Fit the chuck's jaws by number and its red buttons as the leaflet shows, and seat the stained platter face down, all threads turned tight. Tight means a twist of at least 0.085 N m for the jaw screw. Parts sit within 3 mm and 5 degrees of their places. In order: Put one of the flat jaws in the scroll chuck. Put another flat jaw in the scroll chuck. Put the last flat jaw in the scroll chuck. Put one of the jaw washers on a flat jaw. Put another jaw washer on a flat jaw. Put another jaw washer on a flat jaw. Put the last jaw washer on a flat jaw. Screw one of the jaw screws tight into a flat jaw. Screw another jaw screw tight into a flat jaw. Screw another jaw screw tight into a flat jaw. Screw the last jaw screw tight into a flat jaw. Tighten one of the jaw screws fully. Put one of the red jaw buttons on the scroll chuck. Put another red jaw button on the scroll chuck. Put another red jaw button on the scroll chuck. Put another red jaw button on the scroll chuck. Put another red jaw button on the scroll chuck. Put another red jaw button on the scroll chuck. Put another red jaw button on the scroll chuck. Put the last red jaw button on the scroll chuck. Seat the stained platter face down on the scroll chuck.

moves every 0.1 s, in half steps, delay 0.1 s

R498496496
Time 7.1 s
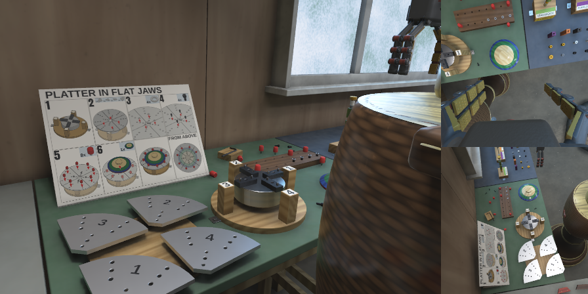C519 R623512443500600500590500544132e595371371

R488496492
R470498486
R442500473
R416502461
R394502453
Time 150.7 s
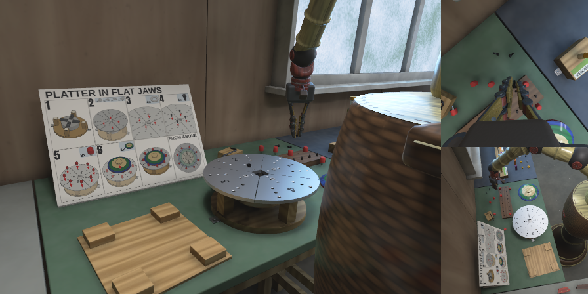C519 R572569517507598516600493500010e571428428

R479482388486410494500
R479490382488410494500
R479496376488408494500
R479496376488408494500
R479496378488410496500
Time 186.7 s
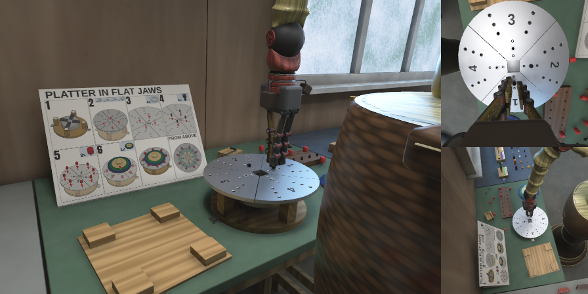C519 R534564425500600500445500584013e546394396

hold
hold
R502504500
R502510500
R502514498
R502510500
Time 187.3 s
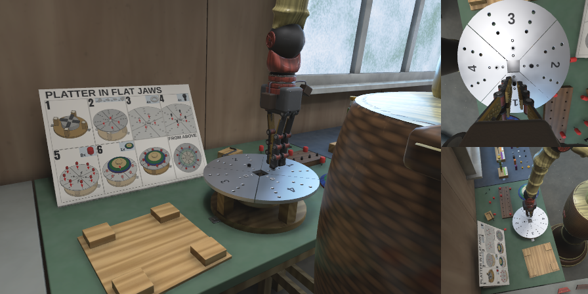C519 R534565425500600500446500584013e546395397

R500506504
R496500506
R488498498
R486496490
R490496482
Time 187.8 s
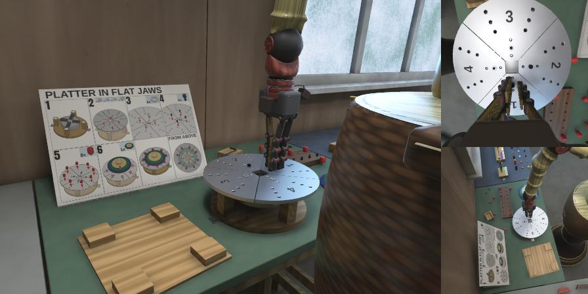C519 R534567425500600500446500584014e545397398

R500496484
R514498490
R522498502
R528498506
R528498510
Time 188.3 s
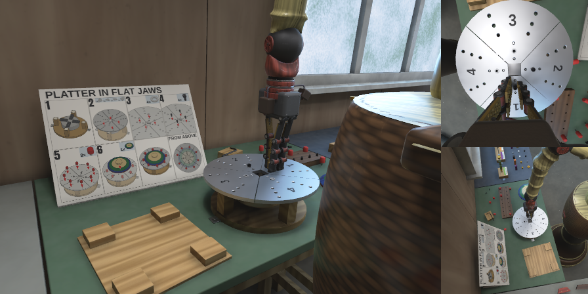C519 R534567424500600500445500584014e546397397

R516498512
R502498512
R488496506500500500500
R480496496
R474496490
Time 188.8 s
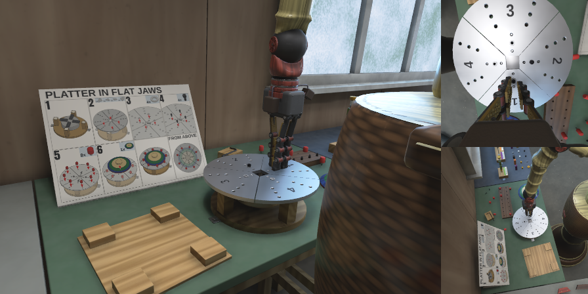C519 R536567426500600500445500584014e547397399

R476496486
R490498482
R502498484
R516496492
R524496502
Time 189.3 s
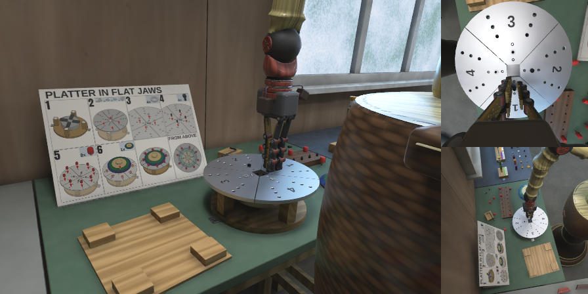C519 R532567423500600500446500584013e544397397

R528496508
R526498510
R516498512
R502498512
R488498506
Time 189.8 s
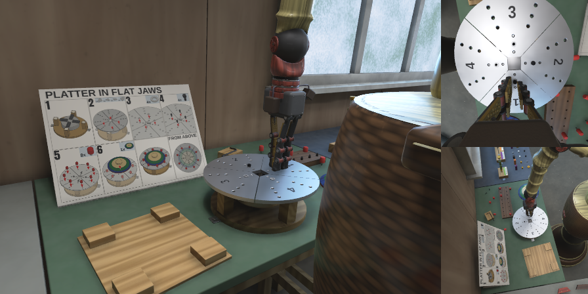C519 R537567426499600500445500584013e548397398

R478498496
R474498490
R476496486
R490496482
R502496484
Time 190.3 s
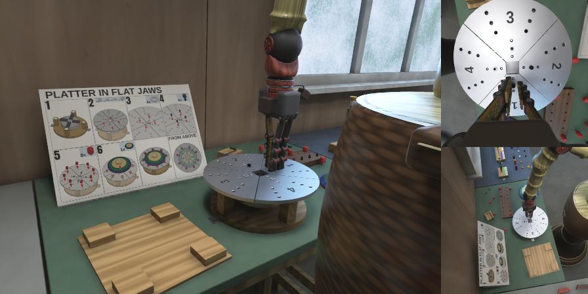C519 R533567425500600500445501584014e545397398

R516496492
R524496500
R528498508
R526500510
R514500512
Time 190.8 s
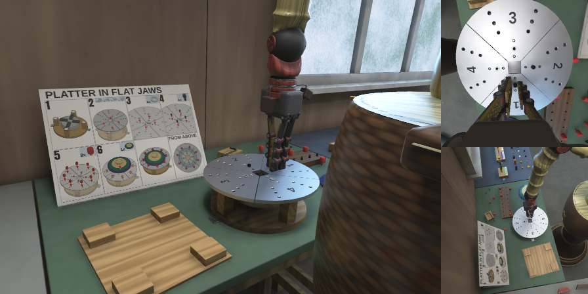C519 R535566424499600501445499584014e547396397

R502498512
R488498506
R480498496
R474498488
R476500486
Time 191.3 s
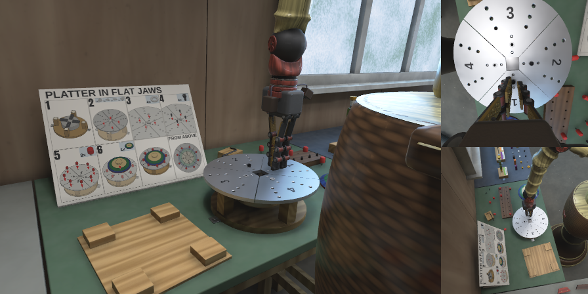C519 R535567426500600499445500584014e547397398

R490500482
R504500486
R516500492
R524496500
R528496508
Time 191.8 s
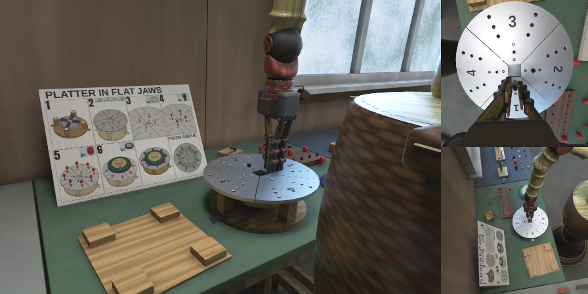C519 R533567423500600500445500584013e545397397

R528496510
R516496512
R502498512
R488498506
R478498496
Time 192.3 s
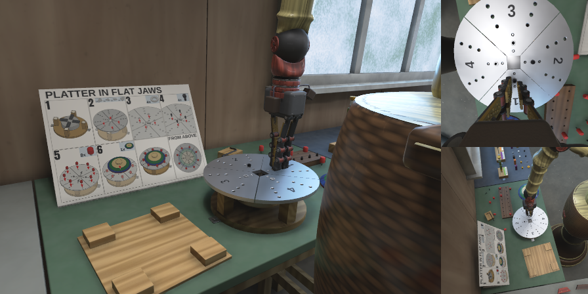C519 R537567426499600500446500584013e548397398

R474498490
R476500486
R490498482
R502498484
R516498492
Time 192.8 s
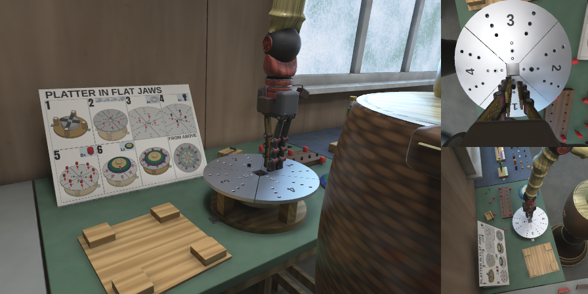C519 R532567424500600500446500584013e544397397

R524498502
R528498508
R526498510
R514498512
R502498512
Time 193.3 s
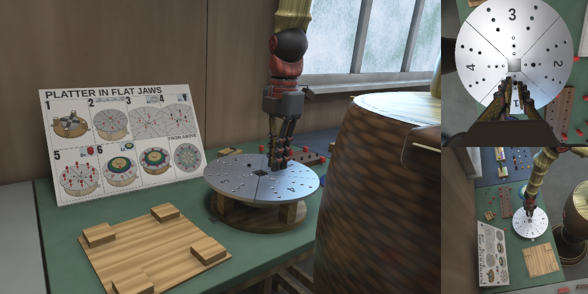C519 R536567425499600500445499584014e548397398

R488498506
R482496496
R484496492
R494494490502500500486
hold
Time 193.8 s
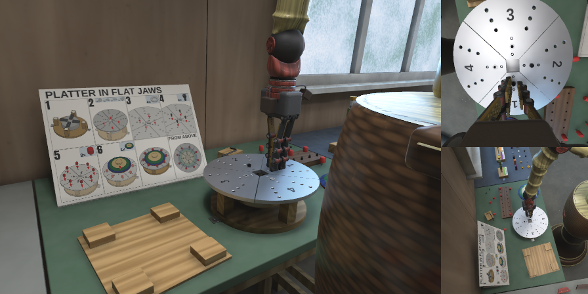C519 R534567425500600500446500584013e546397398

hold
hold
hold
hold
hold
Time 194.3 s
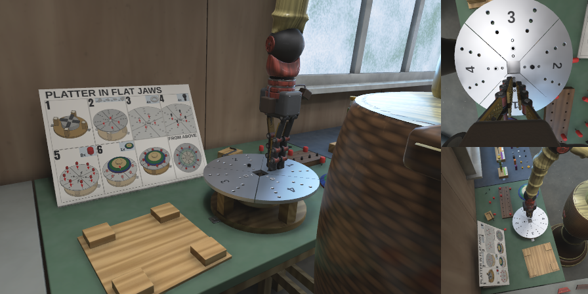C519 R534567425500600500445500584008e546397397

hold
hold
hold
hold
hold
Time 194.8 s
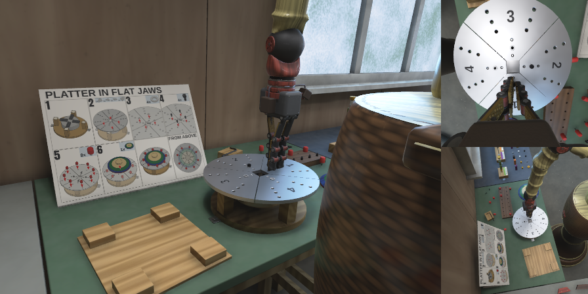C519 R534567425500600500445500584004e546397397

R502498496500530500500
R502498496500562500500
R502498496500578500500
R500498498500580500500
R500498498500580500500
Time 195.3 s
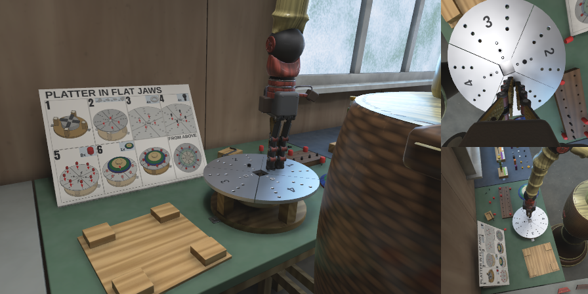C519 R534567425500600501482499598004e546397397

R500498498500580500500
R500498498500580500500
R500498498500580502500
R500498498500580502500
R500498498500580500500
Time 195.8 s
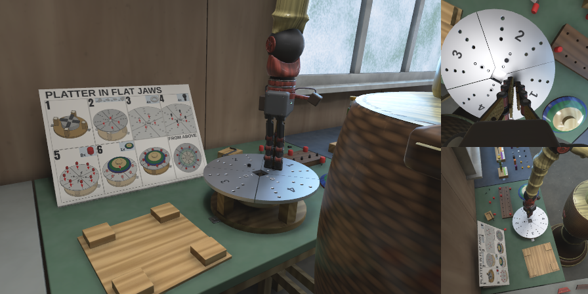C519 R535567425500600501548499588004e546397397

R500498498500580500500
R500498498500580500500
R500496498500582500500
R500496500500576500500
R500496500500550500500
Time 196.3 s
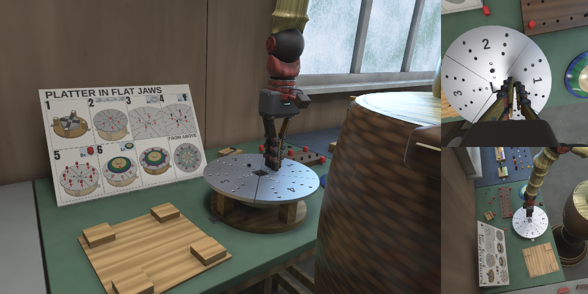C519 R535567425501600500593499537004e546397397

hold
hold
hold
R500496500500532500500
R500496500502562500500
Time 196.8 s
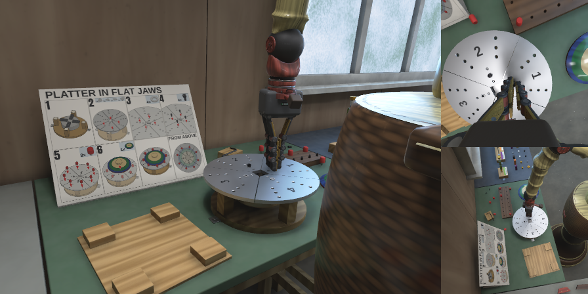C519 R535567425501600500598499522004e546397397

R500496500502578500500
R500496500502578500500
R500496500500580502500
R500496500500580502500
R502496500502580500500
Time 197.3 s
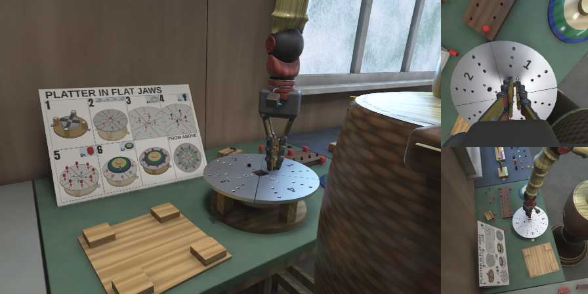C519 R535567425500600500591499458004e546398396

R502496500502576498500
R500496502502550500500
hold
R500496504
hold
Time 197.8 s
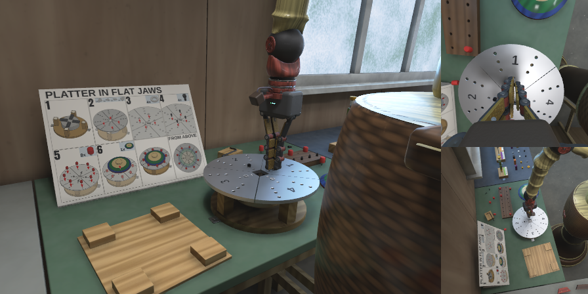C519 R535567424501600499565499424002e546398396

hold
R498496504502526502510
R498494504502552502507
R498488506502566500500
R498484506502566500500
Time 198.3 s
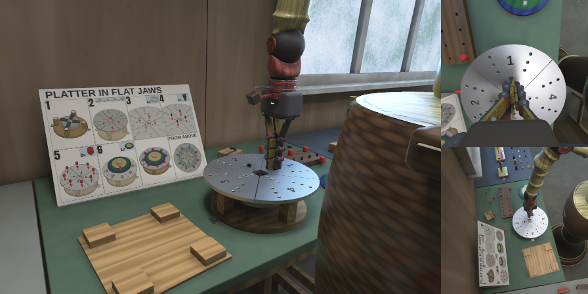C519 R535567424501600499547499412000e546398396

R498478506502566500500
R498474506502564500500
R500474508504542500500
hold
hold
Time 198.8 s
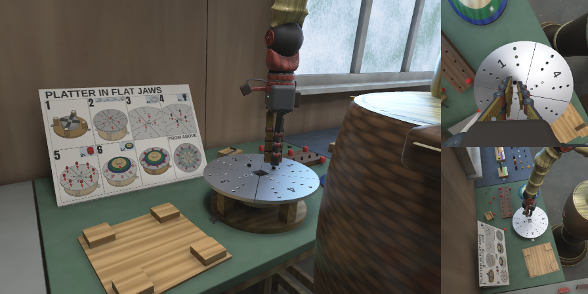C519 R534563425501600500502500400013e547395394

R502500498500500500500
hold
R500498498500488500500
R502498498500468502500
R502498498500446502500
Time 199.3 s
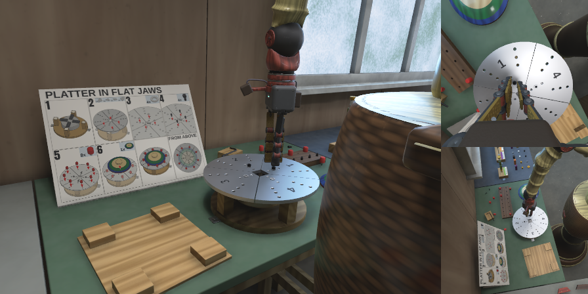C519 R534564425501600500507500400013e547395394

R504498498500428500500
R502498498500418500500
R502498498500416500500
R502498498500416500500
R502498500500416500500
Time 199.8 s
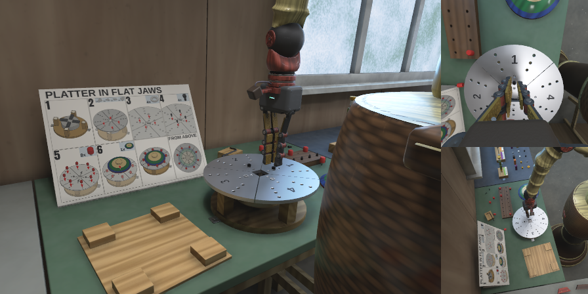C519 R534564425501600500565500424013e547395394

R502498500500416500500
R502498500500416500500
R502498498500414500500
R502498498498414502500
R504498498498418502500
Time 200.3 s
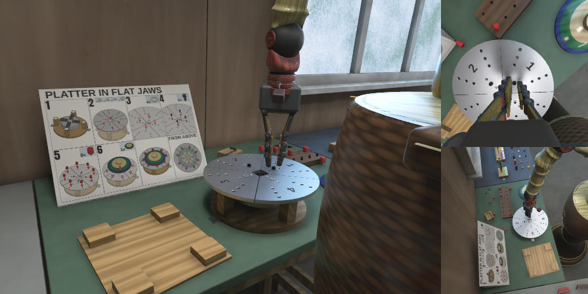C519 R534564425501600501599499488013e547395394

R504498500500422500500
R502498498500432500500
R500498498500448500500
R502498498500470500500
R502498500500486500500
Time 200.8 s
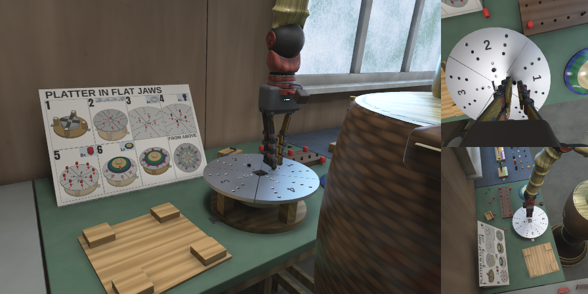C519 R534564425500600500590500543013e547395395

hold
hold
hold
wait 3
R502506498
R504514500
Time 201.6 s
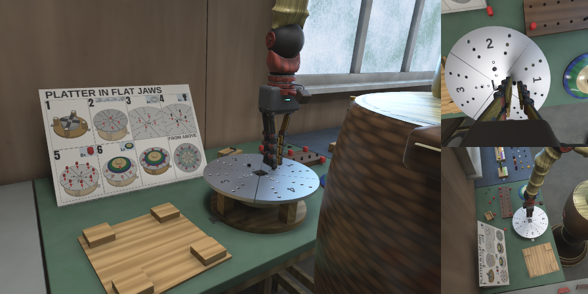C519 R534565425501600500589499546013e547396395

R508514502
R510504506
R504498512
R494496516
R486496512
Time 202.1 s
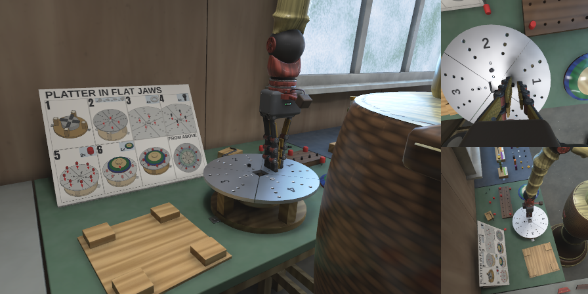C519 R535567425501600499589500546013e547398397

R482496504
R486496498504500502500
R494494492
R502494484
R510494478
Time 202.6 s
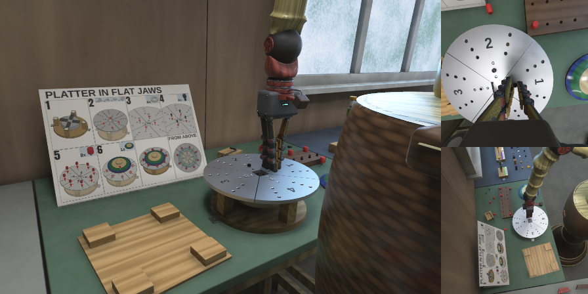C519 R534567425501600500589499546013e545398396

R516494482
R520496492
R512496512
R500498522
R492498530
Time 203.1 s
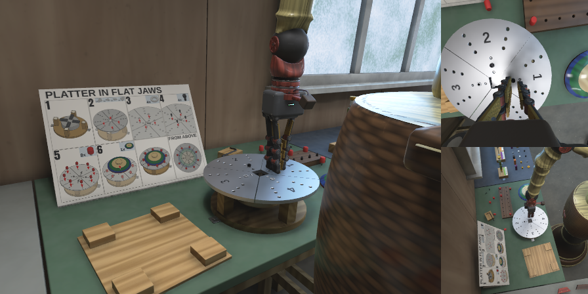C519 R536567423500600500588500547014e547397396

R490498530
R488496514
R484496504
R486496496
R500500478
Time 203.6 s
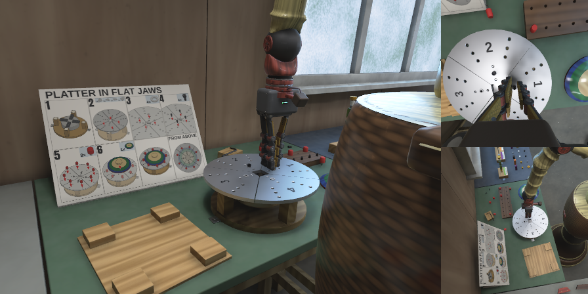C519 R533567426500600500589500546013e546398397

R510498472
R516498468
R520496476
R520496492
R510498512
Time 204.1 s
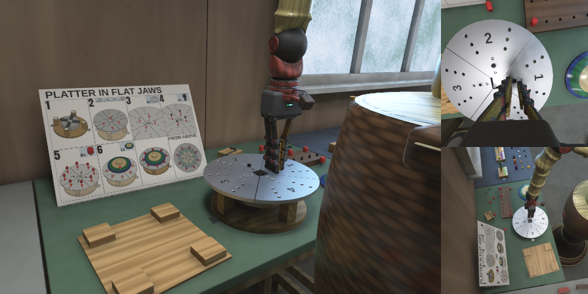C519 R536567422500600501589499546013e547397395

R500500522
R494498520
R492498512
R496498504502500500487
hold
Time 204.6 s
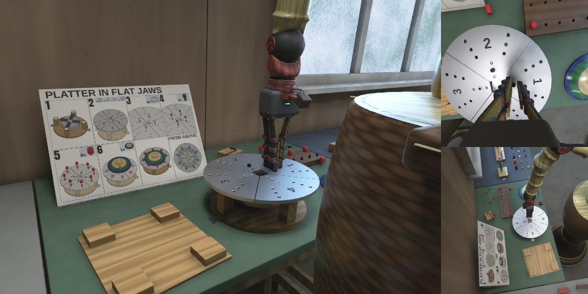C519 R535567425500600500589500546013e547398396

hold
hold
hold
hold
hold
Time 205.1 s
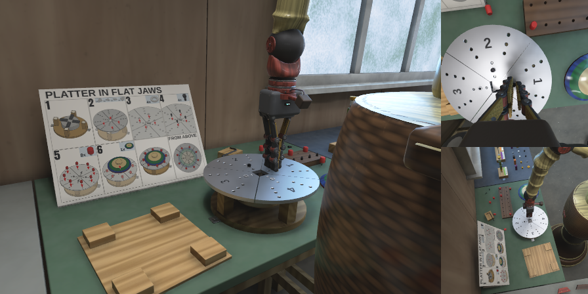C519 R535567425500600500589500546006e547398396

hold
hold
hold
hold
hold
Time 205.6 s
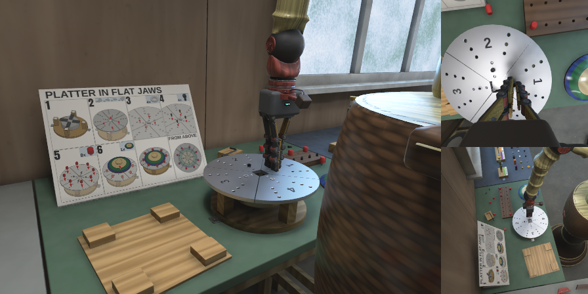C519 R535567425500600500588500547005e547398396

R500496500500532500500
R502496498500562500500
R502496498502580500500
R500496498502580500500
R498496500500582500500
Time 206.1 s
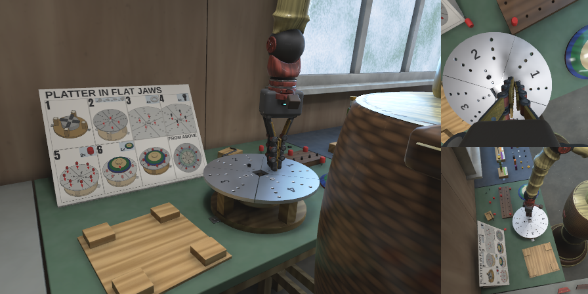C519 R535567425501600501600499509002e547398396

R498496500500582502500
R496496500502582502500
R496496502502582502500
R496496502502582500500
R496496504502580500500
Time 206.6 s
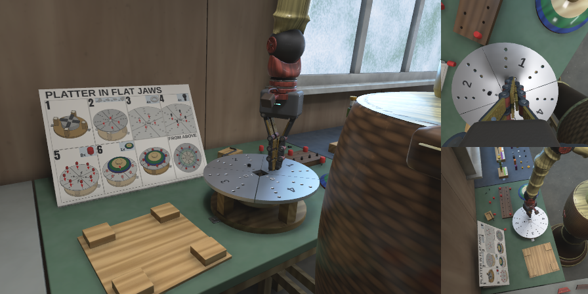C519 R536567424501600499583499444000e547398396

R496498504502580500500
R498498506502580502500
R498496506504582502500
R500496508504578500500
R500496508502550500500
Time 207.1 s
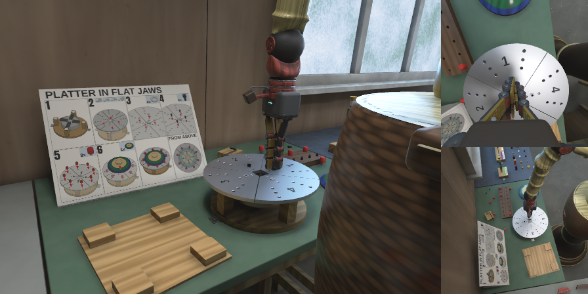C519 R535567423501600499529499404000e547398395

hold
hold
R504498500500500500500
hold
hold
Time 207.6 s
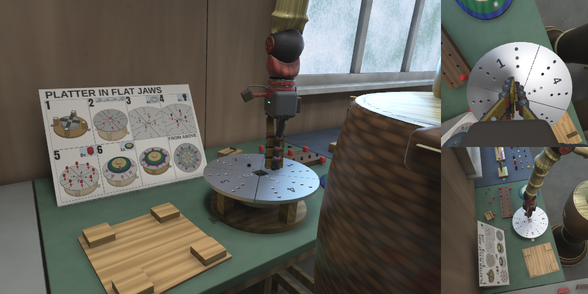C519 R535567424501600498514498401000e547398396

hold
hold
R502496500502526500510
R502494500502552500507
R502490500500566500500
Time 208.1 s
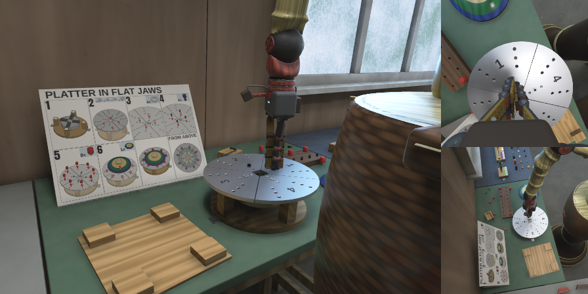C519 R535567423501600498504498400000e547398395

R502486500500568500500
R504480500500568500500
R504476500502564500500
R506478502502544498500
hold
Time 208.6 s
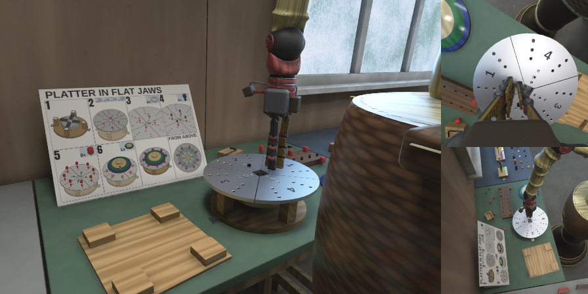C519 R534565424499600498451497413012e548397395

hold
R500498500500500500500
hold
hold
hold
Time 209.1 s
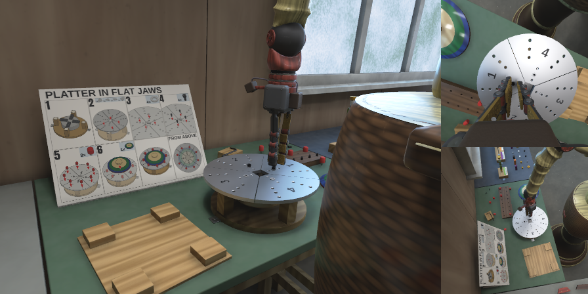C519 R534564424500600498447498415013e548395394

hold
hold
R506486506502498500505
R510476520502494500500
R521478554506488502500
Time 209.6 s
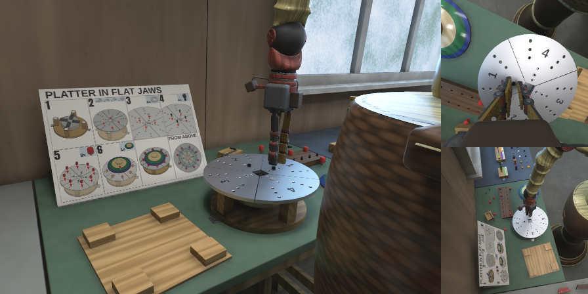C519 R535562425500600499448499415013e548395393

R535490584510480502500
R545498604514476500500
R547498612514474500500
R547498614514474500500
R547498614516474500500
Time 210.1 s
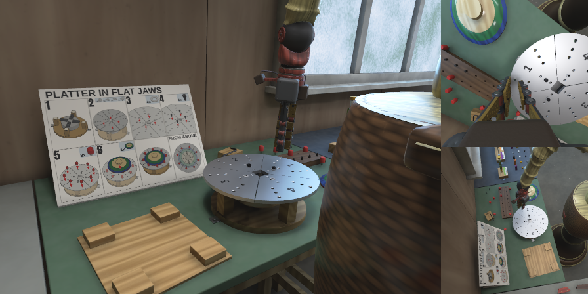C519 R544561447498600507464506407018e556396398

R547496612516472500500
R545496612518472500500
R545496612516474500500
R545498610516474500500
R545496614516474500500
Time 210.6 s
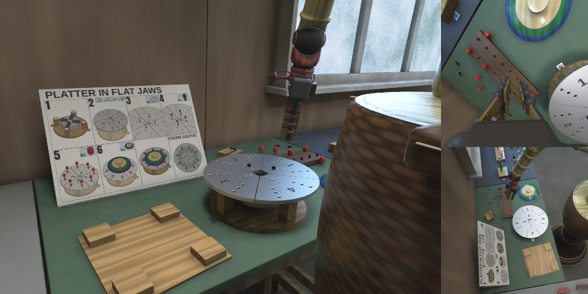C519 R555561476495598518487518402018e565403407

R545496614518472500500
R543496612518472500500
R543496610516474502500
R543496610516474502500
R543498610518474500500
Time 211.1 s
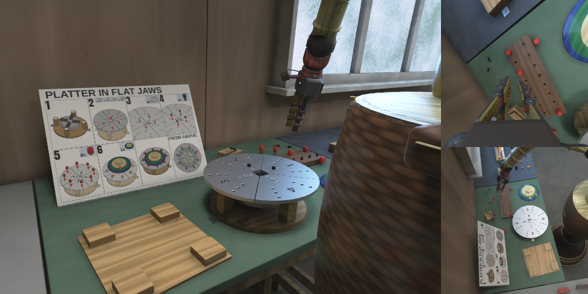C519 R567561505488595528509530405018e575413415

R539508604518474500500
R535520594518474500500
R527548574518474498500
R519570554518476496500
R512580534516480496500
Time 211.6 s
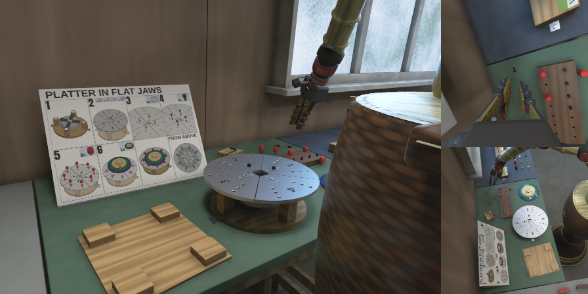C519 R576568529481591537530541414018e583431423

R508570526514486498500
R500552514510492498500
R494534508
R492512504
R496502500502500500500
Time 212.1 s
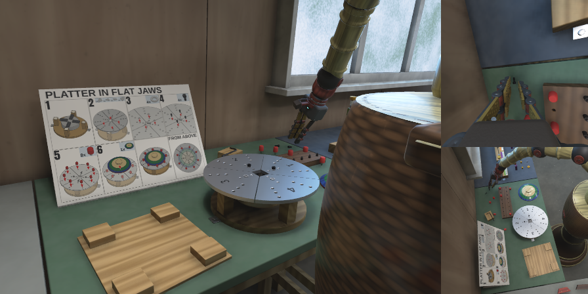C519 R577582535479588542539547421018e585449427

hold
hold
hold
hold
R498496494
R496496494
